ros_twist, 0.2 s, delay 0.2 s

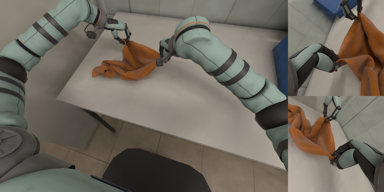R 529 80 122, 7 4 -100, 83 55 8, 3, tips 12 33 103, 18 49 105, 4 49 105. L 584 271 122, 6 -8 -99, -64 76 -10, 0, tips 13 -37 102, 18 -48 105, 4 -49 104. Base. Head 18 50. Camera 174 25 491, 43 20 -88, 30 -95 -7

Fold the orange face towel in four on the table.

right_twist: {linear: {x: 0.004, y: -0.021, z: 0.041}, angular: {x: 0.06, y: -0.04, z: 0.00}}
right_gripper: {position: 0.000}
right_thumb: {thumb_x: 0.000, thumb_y: 0.000, thumb_z: 0.000}
right_index: {index_x: 0.000, index_y: 0.000, index_z: 0.000}
right_middle: {middle_x: 0.000, middle_y: 0.000, middle_z: 0.000}
left_twist: {linear: {x: -0.004, y: -0.021, z: 0.042}, angular: {x: -0.03, y: -0.05, z: 0.05}}
left_gripper: {position: 0.000}
left_thumb: {thumb_x: 0.000, thumb_y: 0.000, thumb_z: 0.000}
left_index: {index_x: 0.000, index_y: 0.000, index_z: 0.000}
left_middle: {middle_x: 0.000, middle_y: 0.000, middle_z: 0.000}
cmd_vel: {linear: {x: 0.000, y: 0.000}, angular: {z: 0.00}}
head: {pan: 0.00, tilt: 0.00}
